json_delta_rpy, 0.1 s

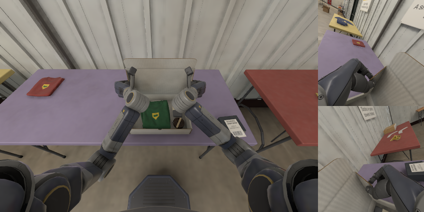R 583 -175 280, 88 13 -45, 14 -99 -3, 0, tips 17 39 124, 19 54 126, 7 45 63, -10 43 56, -22 42 51. L 583 162 281, 88 -13 -45, -14 -99 2, 0, tips 16 -39 125, 17 -53 126, 6 -45 63, -10 -43 56, -22 -42 51. Base. Camera 108 0 686, 61 0 -79, 0 -100 0

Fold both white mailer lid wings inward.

{"right": {"position": {"x": -5.7, "y": -0.2, "z": -3.4}, "rotation": {"roll": 0.4, "pitch": -0.6, "yaw": -0.2}}, "left": {"position": {"x": -5.8, "y": 0.0, "z": -3.5}, "rotation": {"roll": -0.2, "pitch": -0.1, "yaw": -0.2}}}
